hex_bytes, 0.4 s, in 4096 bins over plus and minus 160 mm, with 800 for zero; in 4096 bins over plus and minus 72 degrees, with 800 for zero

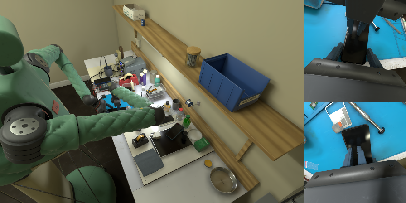R -275 1027 976, 0 100 -1, 16 -1 -99, 14. L -331 1035 955, 70 71 12, 16 0 -99, 73. Camera 1043, 0 70 72, 100 -1 0

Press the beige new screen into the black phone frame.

7FE80B783800800800DFE8008008008008008006E4
